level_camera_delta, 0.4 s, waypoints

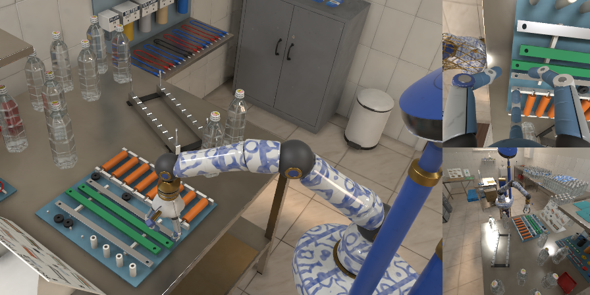R -60 1091 867, 1 100 0, -53 0 85, 51, tips 0 -36 146, 28 16 146, -28 16 146. Base. Camera 1200, 6 66 75, 100 -9 0

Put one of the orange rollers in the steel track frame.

R491513497500503502503t500501501i502502501m498502501
